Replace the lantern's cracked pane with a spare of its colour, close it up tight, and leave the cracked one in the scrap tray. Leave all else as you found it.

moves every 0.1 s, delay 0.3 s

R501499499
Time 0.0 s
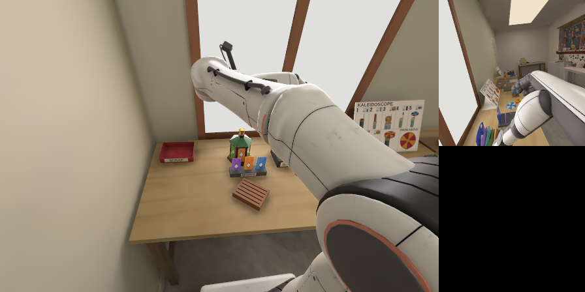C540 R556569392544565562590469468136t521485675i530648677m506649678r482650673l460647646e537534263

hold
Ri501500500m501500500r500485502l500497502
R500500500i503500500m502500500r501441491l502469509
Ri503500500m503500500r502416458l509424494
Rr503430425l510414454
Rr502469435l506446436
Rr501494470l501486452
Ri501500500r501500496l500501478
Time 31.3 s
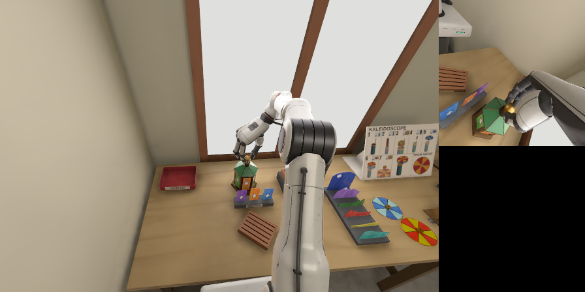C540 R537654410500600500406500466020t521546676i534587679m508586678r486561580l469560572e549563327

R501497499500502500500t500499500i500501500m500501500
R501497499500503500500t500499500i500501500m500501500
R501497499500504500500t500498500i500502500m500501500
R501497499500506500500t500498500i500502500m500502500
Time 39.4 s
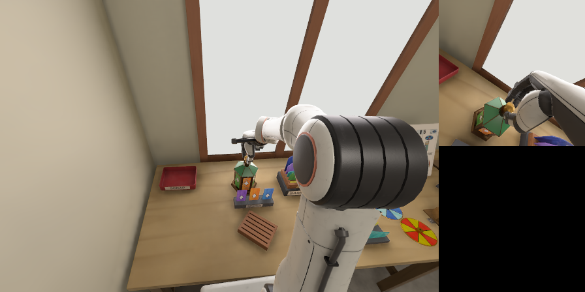C540 R537654409501600501486499599020t521546675i534588678m509587677r486561579l469559572e539538288

R500501499500476501500
R500501499500473501500
R500501499500467501500
R500501500500460501500
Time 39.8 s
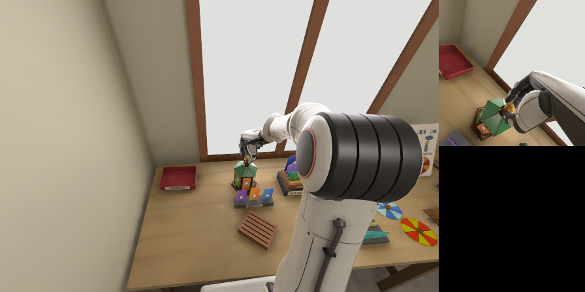C540 R537654409501600500461500592020t521546675i534588678m509587677r486561579l469559572e542539292

R500501500499456501500
R500501500499454500500
R500501500499452500500
R500501499498451501500
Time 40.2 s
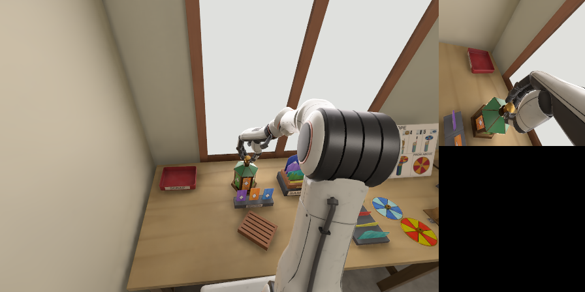C540 R537654409501600501420500560020t521546675i534588678m509586677r486561579l469559572e547545305

R500502499498457501500
R500502499498466500500
R500502499498477499500
hold
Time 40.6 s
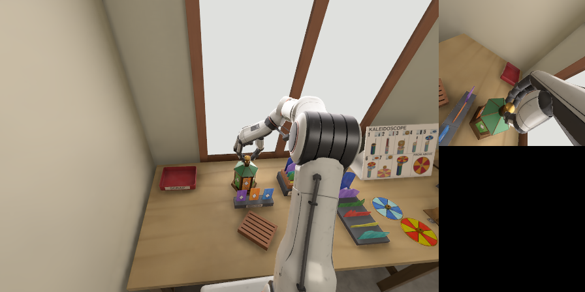C540 R537654410500600502401500486020t521546675i534588678m509586677r486561579l469559572e549558322

R501502499499498500500t503519495i497488496
hold
Rt503518495i498489496m500493498
R500500499499501500500t502509498i499494499m500497499
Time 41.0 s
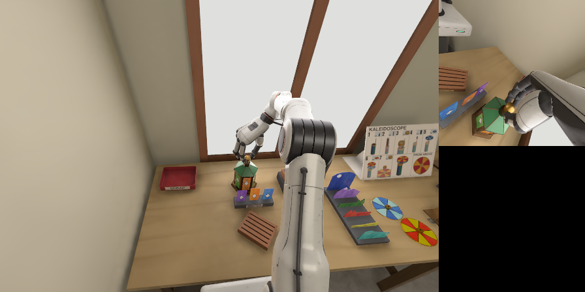C540 R537654410500600501406500465020t521546675i534588678m509586677r486561579l469559572e549563327

R500499499499502500500t500500499i501500500m500500499
R501497498500502500500t500499500i500501500m500501500
R501497498500502500500t500499500i500502500m500502500
R500496499500503500500t500498500i500502500m500502500
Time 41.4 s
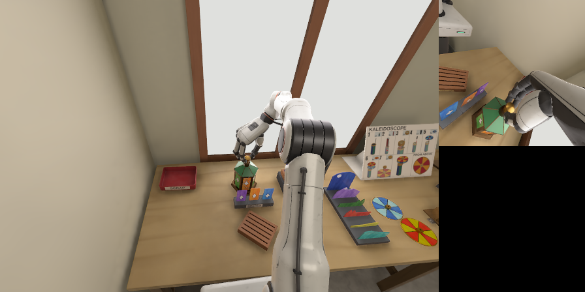C540 R537654410500600500406500466021t521545676i534588678m509587677r486561579l469559572e549564327

R500497499500505500500t500497500i500503500m500503500
R501498498500511500500t501493500i500506500m500507500r500499502l500499502
R501499498500520500500r500497509l501497507
R501499499501531500500t501496501r500498506l501498505
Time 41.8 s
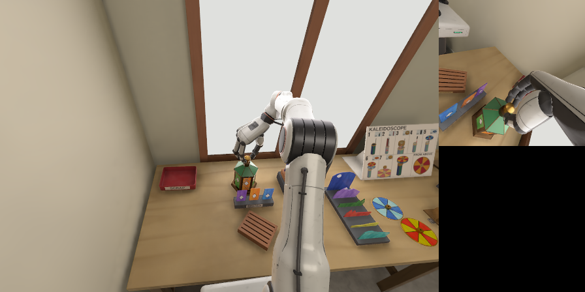C540 R537653410500600500404500471027t520542676i534591678m509590677r486561579l469559572e549562326

R500498498501542501500m500502501r500496506l501498508
R500498498501548501500r500497505l501499506
R500498498501550500500
R500498498501546500500r500500503
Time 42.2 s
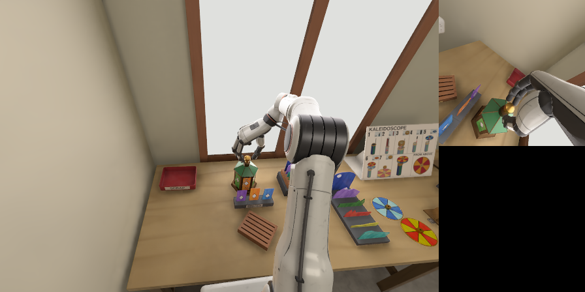C540 R537653409500600499401500515039t521536677i534596678m509596677r486558587l469556579e549553316

R500498497502543500500r500501502l501500501
R500499497502539499500r500501502
R499498498502531499500r500501502l500500501
R499498499501526499500
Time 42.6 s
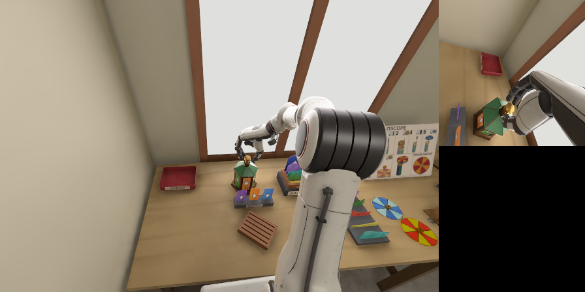C540 R537653409499600498435501576040t521536677i534597678m509597678r486556592l470556584e545542298

R499499499501523499500
R499500499501520499500
R499499498500518499500
R500499499500516499500
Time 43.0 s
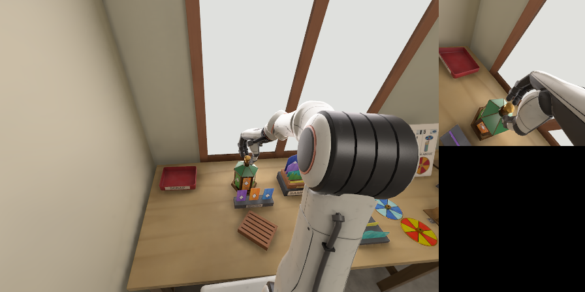C540 R537653409500600499471500596039t521536677i534597678m509597678r486557593l469556585e541538289

R500499499501515499500
R499499499500514500500
R499499499500514500500
R500499500500514499500
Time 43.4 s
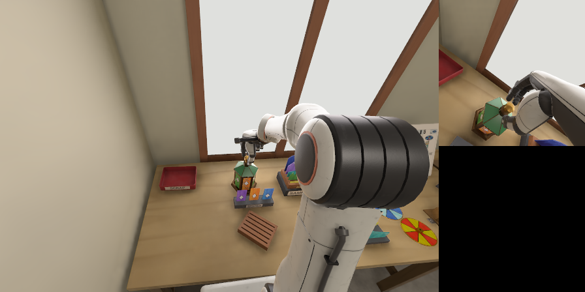C540 R537653409500600500494500600039t521536677i534597678m509597678r486557594l469556585e539537286

R500499499500515499500
R500499499500516499500
R500499499500517499500
R500499500500521499500
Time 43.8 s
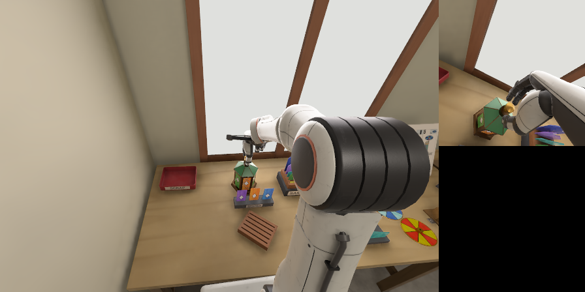C540 R537653409499600500515500599039t521536677i534597678m509597678r486557594l469556585e537537286

R500499500500526500500
R500500500499532500500
R500500499499539499500
R499500499499544499500
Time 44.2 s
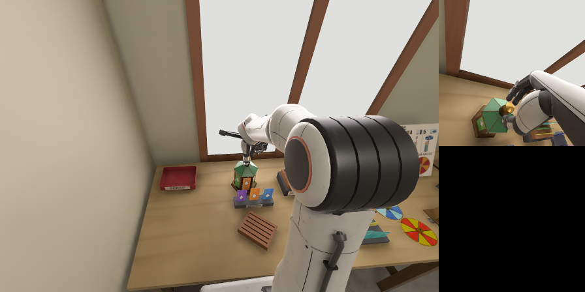C540 R537653409499600500543500590039t521536677i534597678m509597678r486557594l469556585e535538287

R498500500499547499500
R499501500499547500500
R499501499498547500500
R499501499498549500500
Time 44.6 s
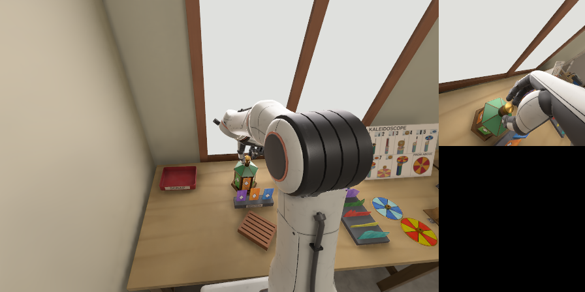C540 R537652410500600501591500541039t521536677i534597678m509597678r486557594l469556585e529543300

R498501500498551501500
R499502499498551501500
R500502499498551502500
R500502499498546502500
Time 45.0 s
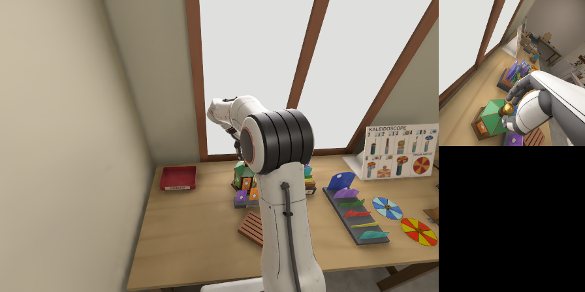C540 R537652410501600502598500479039t521536677i534597678m509597678r486557594l469556585e524555318

R499501500499536502500
R499501499499524502500
R499501499499510502500
R500500499
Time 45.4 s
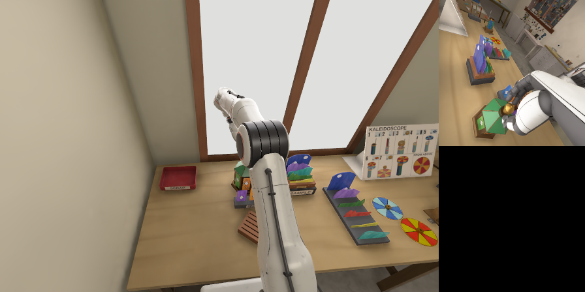C540 R537652410502600501555500416039t521536677i534597678m509597678r486557594l469556585e527570333

hold
hold
Rt500506500i499493500m500494500
R500500498500498500500t500512500i499488500m500488500
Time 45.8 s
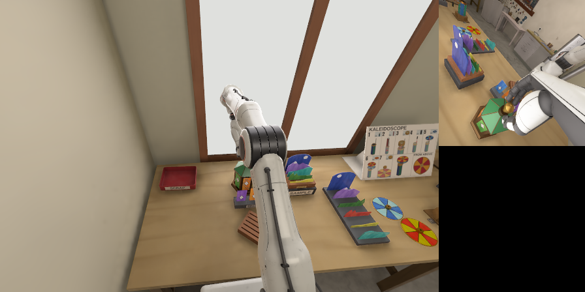C540 R537653410500600500547500412039t521536677i534597678m509597678r486557594l469556585e528573335

R500500498500497500500t500509500i500491500m500491500
R500499499500496500500t500505499i500498499m500498499r500500499l501500499
R500501499500487500500t501511496i499495497m500498497r500501496l501500496
R500502499501475500500t502518493i498491496m500494496r500500496
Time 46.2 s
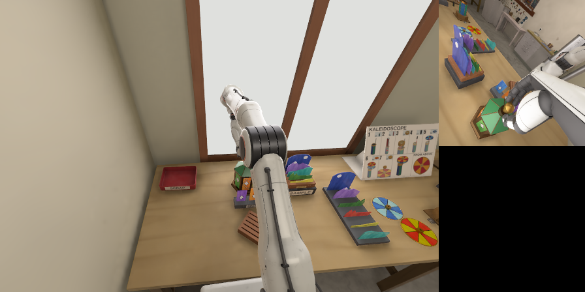C540 R537653410500600500549500413024t521544677i534590679m509589678r486557594l469556585e528572334

R500502498501463500500t502518494i498490497r500500496l501501496
R501502498501454500500t502519494i498488497m500492497r500500496l501501496
R501502498500449500500r500500496
R501502498501449499500r500501496l500501497
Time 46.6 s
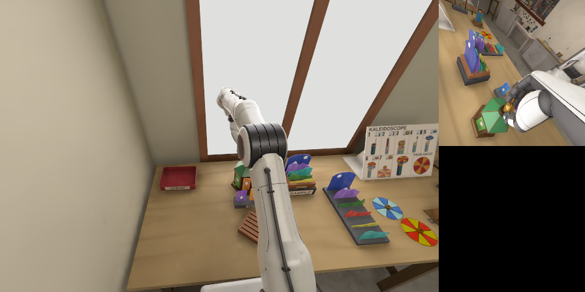C540 R537654410500600500576500435021t521546675i534589677m509587676r486557589l470556581e525565328

R501502498501450499500r500501496l500501497
R501502498501452500500
R501502498501453500500t504519495r500501496l500501497
R501502498501453500500
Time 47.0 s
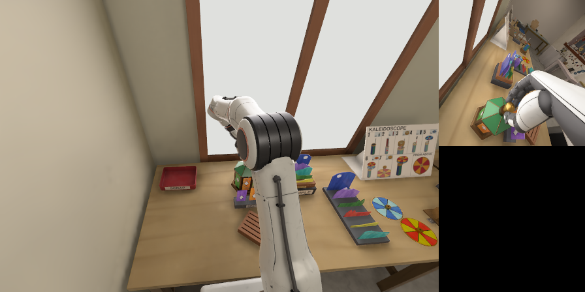C540 R537654410500600500600500506020t520546675i534589678m509587676r486558584l470558576e526549310

R501502498501455500500
R501502499501458500500r499502498l500501498
R501502499501464500500
R501502499501470501500
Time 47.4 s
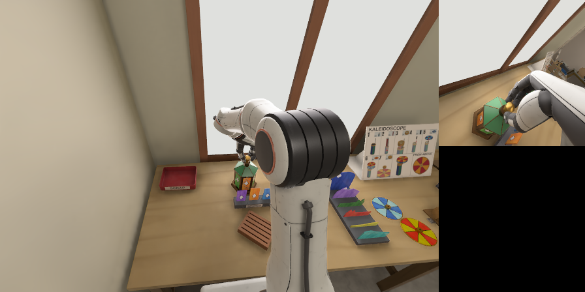C540 R536654409500600499577500564020t521546676i534589678m509587676r486558581l469559574e532540293

R501503499501475501500
R501502499501480501500
R500502499500483501500
R500502499500484501500
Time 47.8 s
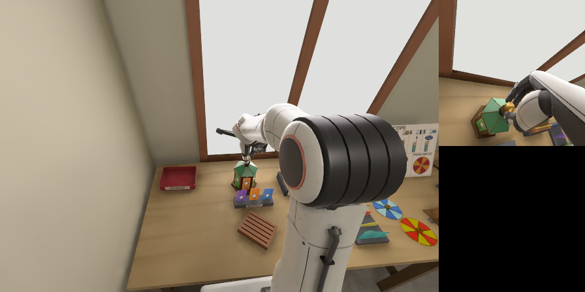C540 R536654409500600500535500594020t521547676i534589678m509587676r486560579l469560572e536537287

R500502499500486500500
R500502499500486500500
R500502499500486501500
R500502499500486501500
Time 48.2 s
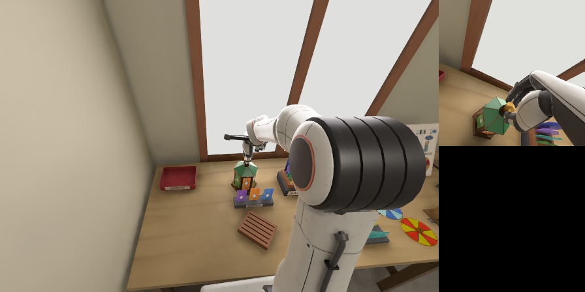C540 R537654409501600500507500600020t521547676i534589678m509587677r486560579l469559572e537537286

R500502499500485501500
R500502499499484501500
R499502500499483501500
R499502499500479501500
